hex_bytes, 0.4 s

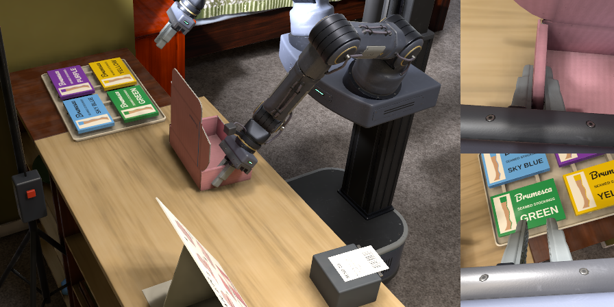R -172 949 1783, -62 76 -20, -26 4 96, 21. L 9 1127 1355, -60 75 -28, -42 0 91, 9. Base. Camera 1870, 3 61 79, 100 -4 0

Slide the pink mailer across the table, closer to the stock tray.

7F77FA7E0802801802CEF7FA7F87E87FE8087FEFFF8BB74F7F7
